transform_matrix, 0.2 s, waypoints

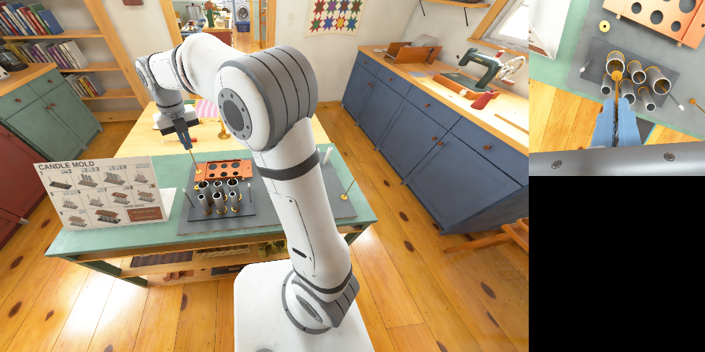R 501 339 355, 1 0 -100, 44 -90 0, 3. Base. Head -7 49. Camera 1 141 739, 65 -8 -75, -12 -99 0
matrix: 0.896 0.445 0.012 0.501 0.445 -0.896 0.004 0.339 0.013 0.002 -1.000 0.355; gripper: 0.003
base: 0.000 0.000 0.000
head: -0.122 0.855

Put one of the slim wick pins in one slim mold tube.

matrix: 0.847 0.532 0.002 0.453 0.532 -0.846 0.006 0.343 0.004 -0.004 -1.000 0.345; gripper: 0.000
head: -0.120 0.855
